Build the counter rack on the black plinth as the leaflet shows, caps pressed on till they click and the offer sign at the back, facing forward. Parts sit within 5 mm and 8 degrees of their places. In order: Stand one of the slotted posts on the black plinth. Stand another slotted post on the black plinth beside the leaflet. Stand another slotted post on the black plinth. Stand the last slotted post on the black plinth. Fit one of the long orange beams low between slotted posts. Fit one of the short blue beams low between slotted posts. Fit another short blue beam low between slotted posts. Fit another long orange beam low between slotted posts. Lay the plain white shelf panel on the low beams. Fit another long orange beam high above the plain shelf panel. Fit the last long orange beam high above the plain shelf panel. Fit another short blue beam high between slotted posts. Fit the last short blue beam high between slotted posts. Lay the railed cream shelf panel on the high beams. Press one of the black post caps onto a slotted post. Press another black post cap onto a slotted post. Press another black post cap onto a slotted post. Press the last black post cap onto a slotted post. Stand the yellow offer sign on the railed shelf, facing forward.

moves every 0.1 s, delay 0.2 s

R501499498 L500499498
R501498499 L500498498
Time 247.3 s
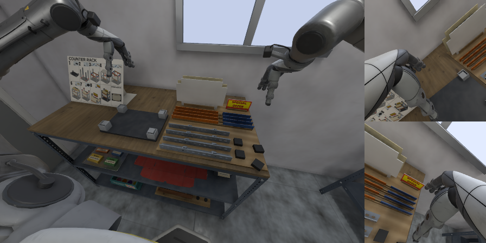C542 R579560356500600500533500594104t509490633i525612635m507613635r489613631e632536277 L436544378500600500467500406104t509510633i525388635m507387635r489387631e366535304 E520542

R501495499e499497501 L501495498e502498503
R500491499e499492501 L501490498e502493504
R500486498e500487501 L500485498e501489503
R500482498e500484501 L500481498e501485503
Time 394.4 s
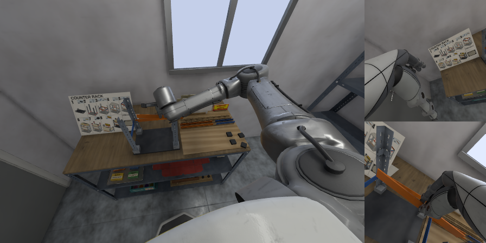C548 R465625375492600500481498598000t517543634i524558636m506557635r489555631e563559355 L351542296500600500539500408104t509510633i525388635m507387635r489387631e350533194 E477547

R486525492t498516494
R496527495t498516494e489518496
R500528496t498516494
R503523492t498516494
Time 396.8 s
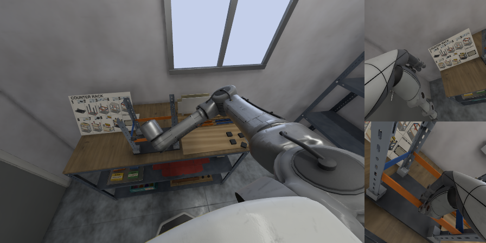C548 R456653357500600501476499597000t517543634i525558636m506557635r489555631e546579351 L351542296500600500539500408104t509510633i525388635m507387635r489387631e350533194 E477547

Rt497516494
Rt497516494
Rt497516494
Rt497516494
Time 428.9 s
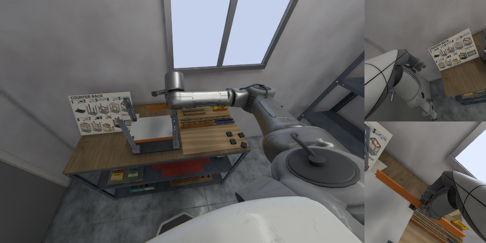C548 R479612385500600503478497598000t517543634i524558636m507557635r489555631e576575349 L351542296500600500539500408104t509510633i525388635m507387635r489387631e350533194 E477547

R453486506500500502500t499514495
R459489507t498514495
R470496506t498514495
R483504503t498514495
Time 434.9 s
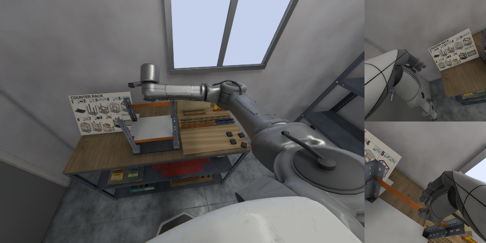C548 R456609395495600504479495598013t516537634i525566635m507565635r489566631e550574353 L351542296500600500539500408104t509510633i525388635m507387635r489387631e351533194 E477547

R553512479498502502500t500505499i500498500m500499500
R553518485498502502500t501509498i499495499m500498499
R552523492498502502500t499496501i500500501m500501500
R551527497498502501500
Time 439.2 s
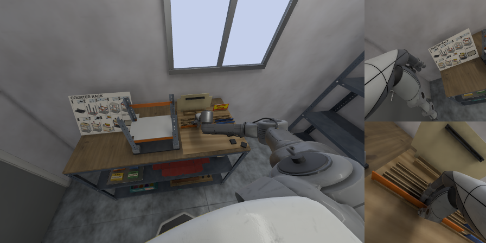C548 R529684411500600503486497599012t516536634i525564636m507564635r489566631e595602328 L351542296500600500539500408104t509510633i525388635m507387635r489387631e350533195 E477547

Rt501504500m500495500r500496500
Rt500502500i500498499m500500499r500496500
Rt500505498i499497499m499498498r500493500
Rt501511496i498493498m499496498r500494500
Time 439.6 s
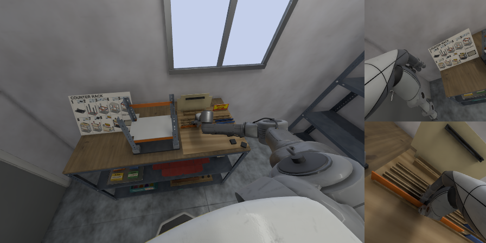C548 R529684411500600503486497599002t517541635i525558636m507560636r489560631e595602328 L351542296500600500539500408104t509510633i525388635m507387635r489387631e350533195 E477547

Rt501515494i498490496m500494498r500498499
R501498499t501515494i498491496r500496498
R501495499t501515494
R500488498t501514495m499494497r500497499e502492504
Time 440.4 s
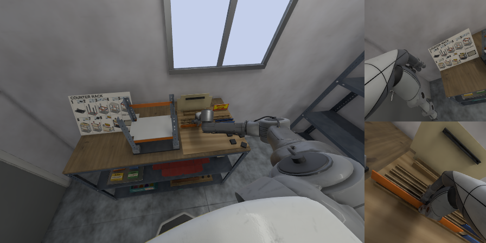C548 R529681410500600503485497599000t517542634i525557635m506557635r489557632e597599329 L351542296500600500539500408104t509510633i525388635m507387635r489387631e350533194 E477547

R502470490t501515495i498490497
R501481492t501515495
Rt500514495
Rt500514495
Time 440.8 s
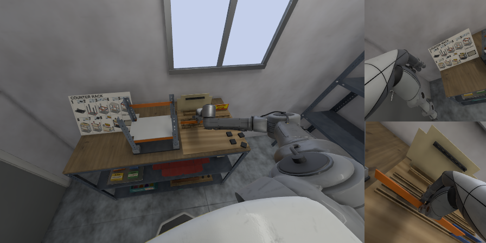C548 R530669408500600503486497599000t517543634i525558636m506557635r489556631e602593329 L351542296500600500539500408104t509510633i525388635m507387635r489387631e350533194 E477547

Rt500515494
R501497500t500515494
R500486498499499501500t500515494
R499473497498498502500t500515494
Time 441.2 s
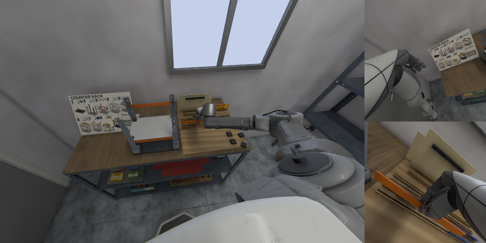C548 R530667407500600503486497599000t517543634i524557636m506557635r489556631e603592329 L351542296500600500539500408104t509510633i525388635m507387635r489387631e350533195 E477547

R494461493497497502500t500515494e507474508
R488455488496496502500t500514495e505470510
R479452483495495503500t500514495e503471510
R473453480495495504500t500514495e499476510
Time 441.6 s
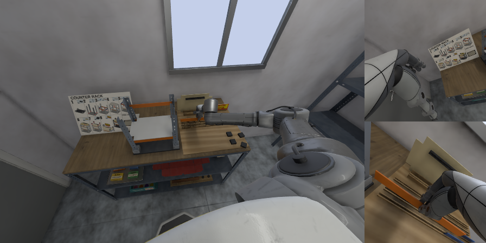C548 R529660407498600501484498599000t517543634i524557636m506557635r489556631e606586331 L351542296500600500539500408104t509510633i525388635m507387635r489387631e350533194 E477547

R468456478495496503500t500515495m500499500e493481512
R464458476496496503500t499515495e488486513
R461462476497496502500t499515495e483490515
R459464476498497501500t499514495m500498499e478492517
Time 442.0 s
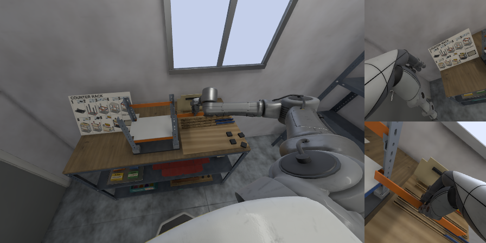C548 R518640399493600495477504597000t517542634i524557636m506557635r489556631e606576334 L351542296500600500539500408104t509510633i525388635m507387635r489387631e350533195 E477547

R457466476500498500500t499514495
R455467476502499500500t499514494
R454470476503501499500t499514494
R453471477504502498500t499514494
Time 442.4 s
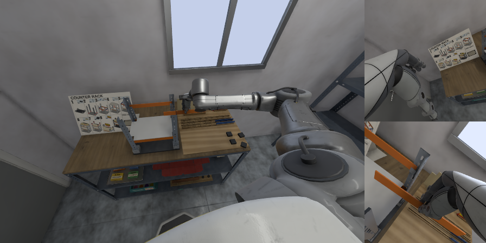C548 R502625389492599492473505596000t517543634i524557636m506557635r489556631e599572340 L351542296500600500539500408104t509510633i525388635m507387635r489387631e350533195 E477547

R452473477505503498500t499514495i499490496e449499521
R451474478506503498500t499514495e445498519
R450476479505503499500t499515495e442497516
R451478481503502499500t499515494m500499499e442495513
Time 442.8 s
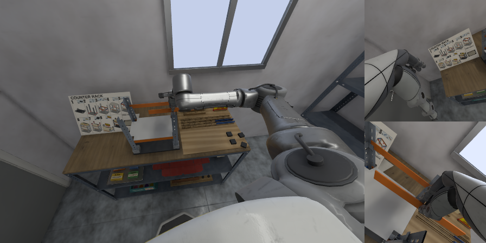C548 R483614380494600498476500597000t517542634i525557636m506557635r489556631e581573348 L351542296500600500539500408104t509510633i525388635m507387635r489387631e350533195 E477547

R455482484t499515494
R461488487t499515494
R472497491t499515495m500499500
R484506495t498515495
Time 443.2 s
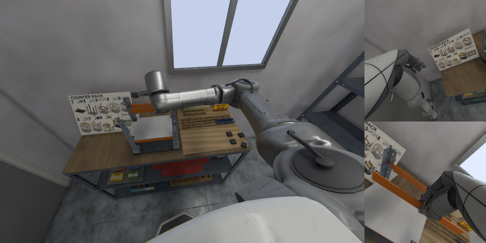C548 R463605373496600504479496598000t517542634i526556636m506557635r489556631e559571354 L351542296500600500539500408104t509510633i525388635m507387635r489387631e350533195 E477547

R494517497501500501500t498515495
R500524496t498515494
R503523492t498515494
R504516486t498515494e500509497
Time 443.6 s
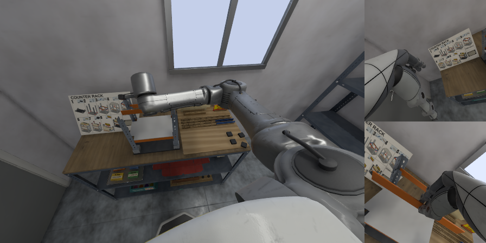C548 R454608370496600504479496598000t517542634i526556636m506557635r489556631e550573353 L351542296500600500539500408104t509510633i525388635m507387635r489387631e350533195 E477547

R504508480t498515495
R504503478t498515495
R503500485t498515495i497491496
Rt498515495
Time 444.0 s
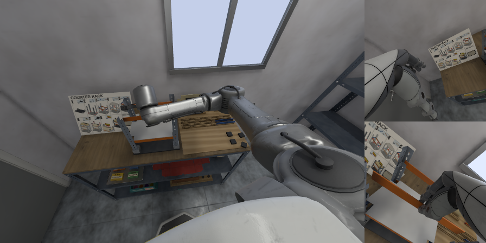C548 R454615365495600504479495598000t517542634i526556636m506557635r489556631e550578352 L351542296500600500539500408104t509510633i525388635m507387635r489387631e350533194 E477547

R502498499t498515495
Rt498514495i498490496r500497498
R502499498t498514495
R504501493501501500500t498514495
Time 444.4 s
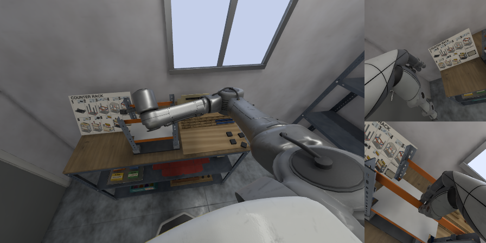C548 R455616362495600504479495598000t517543634i525557636m506558635r489556631e550579352 L351542296500600500539500408104t509510633i525388635m507387635r489387631e350533195 E477547

R505503487t498514495r500498499
R504503486501501500500t498514495
R503503489t498514495
R502505493t498514495
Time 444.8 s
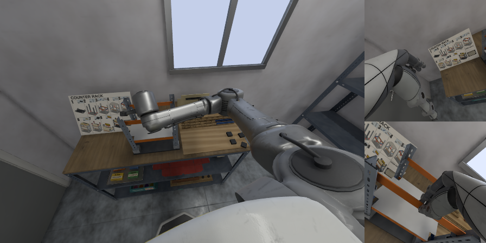C548 R456616359495600505480494598000t517542634i525557636m506557635r488556631e550581351 L351542296500600500539500408104t509510633i525388635m507387635r489387631e350533194 E477547

R502507497t497514495
R502508500t497514495
R502508500t497514495
R501508501t497514495
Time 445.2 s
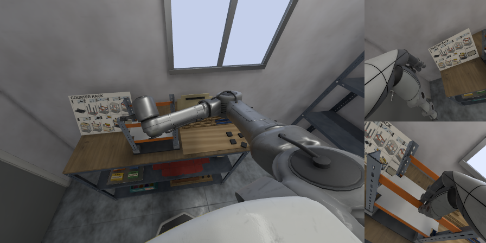C548 R456619356495600506480494598000t517543634i525557636m506558635r488556631e549583350 L351542296500600500539500408104t509510633i525388635m507387635r489387631e350533195 E477547

R501507502t497514495e500500500
R502504501t497514495
Rt497514495
Rt497514495
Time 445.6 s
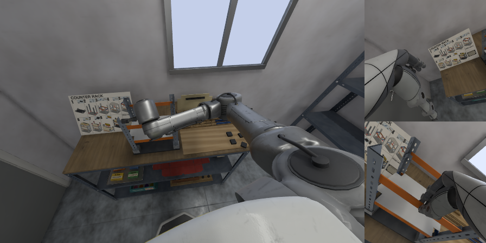C548 R456623357496600505480494598000t517543634i525557636m506557635r488556631e550584350 L351542296500600500539500408104t509510633i525388635m507387635r489387631e350533195 E477547

Rt497514495
Rt497514495
Rt497514495
Rt497514495
R503499499t496514495
Rt496514495
Rt496514495
Rt496514495r501499499
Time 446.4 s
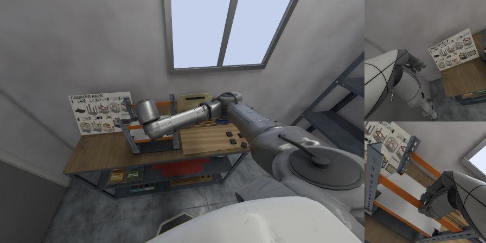C548 R456623357496600505480494598000t517543634i525557636m506557635r488556631e550584350 L351542296500600500539500408104t509510633i525388635m507387635r489387631e350533195 E477547

Rt496514495
Rt498507497i499495498m500499500r500499500
Rt500499500i500499500m500499500r499500500
Ri500501500m500501500
Rr500501500
Rt500499500i500501500m500502500
Ri500501500m500502500r500502500
Rt499495500i500505500m500505500r500505500
Rt499494500i500508499m500507500r500508500
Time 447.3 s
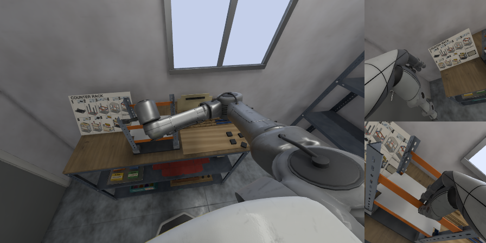C548 R456623357496600505480494598003t517540634i525559636m507559635r488558631e550584350 L351542296500600500539500408104t509510633i525388635m507387635r489387631e350533195 E477547

Rt499496500i500506499r500507500
hold
hold
Rr500501501
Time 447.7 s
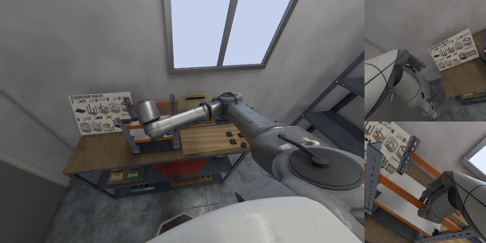C548 R456623357496600505480494598015t516535634i525566635m507566635r488566631e550584350 L351542296500600500539500408104t509510633i525388635m507387635r489387631e350533195 E477547

R502494500
R501485500
R501475502
R501470504
R504472507
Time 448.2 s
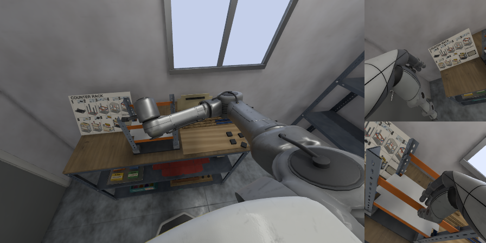C548 R456619358495600505480494598015t516535634i525567635m507566635r488567632e550583350 L351542296500600500539500408104t509510633i525388635m507387635r489387631e350533195 E477547

R510480511e507486504
R520488517t500501500r500499500e520487503
R531494524t500506499i500498500m500498500e533489501
R541499530t500501500i500499500m500499500
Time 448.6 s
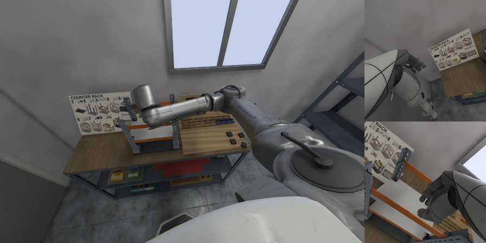C548 R458610362496600506480494598015t516535634i525567635m507566635r488567632e551578352 L351542296500600500539500408104t509510633i525388635m507387635r489387631e350533195 E477547

R547501533501500500500i500499500
R549504532501501499500
R549506531e547492490
R550509530501501499500e547492487
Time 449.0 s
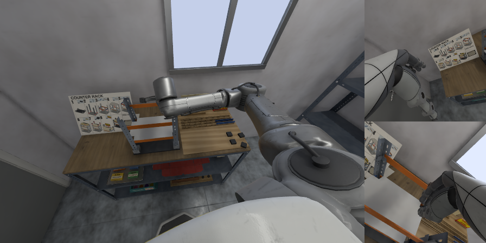C548 R474610374496600506480493598012t516537634i525565635m507565635r488566632e568574351 L351542296500600500539500408104t509510633i525388635m507387635r489387631e350533194 E477547

R551511529e547493484
R551514527501501500500e544495482
R551516526e538495482
R551518525501501500500e536495481
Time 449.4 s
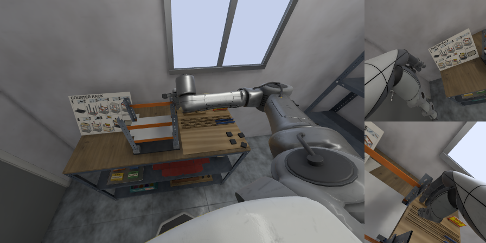C548 R492613385497600507481493598013t516536634i525565635m507565635r488566632e588571346 L351542296500600500539500408104t509510633i525388635m507387635r489387631e350533194 E477547

R551519523501501499500
R551522522
R550523521500501500500
R550525519500501500500
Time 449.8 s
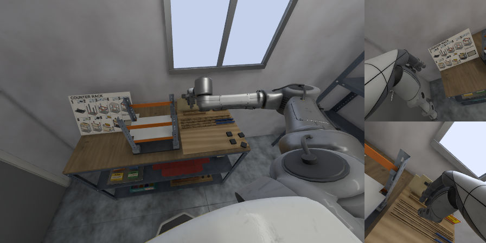C548 R514622397498600507482492598013t516536634i525565635m507565635r488566632e603568338 L351542296500600500539500408104t509510633i525388635m507387635r489387631e350533195 E477547

R550525518500501500500e520496484
R550527518500502500500
R549528517
R548530516499501500500
